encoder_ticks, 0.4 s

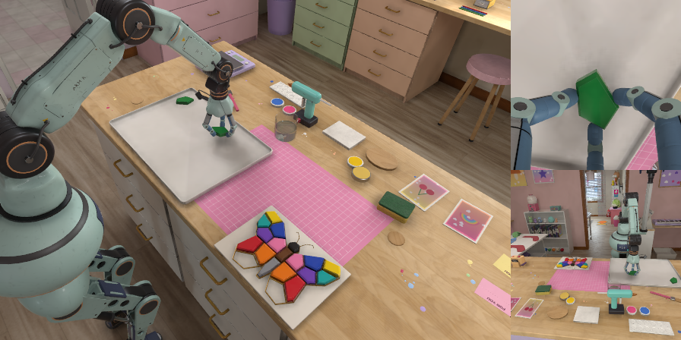R joints -4 45 85 -1 42 17, 556 40 50, 1 0 -100, 97 -23 1, 42, tips 0 -29 146, 25 14 146, -25 13 146. Torso joints 270. Base. Camera -36 -805 891, 47 52 -71, 76 -65 2
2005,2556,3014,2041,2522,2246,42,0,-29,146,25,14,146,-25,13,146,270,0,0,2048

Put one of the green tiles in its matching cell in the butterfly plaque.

2124,2469,3187,2099,2414,2114,27,0,-22,144,13,8,142,-14,10,143,270,0,0,2048
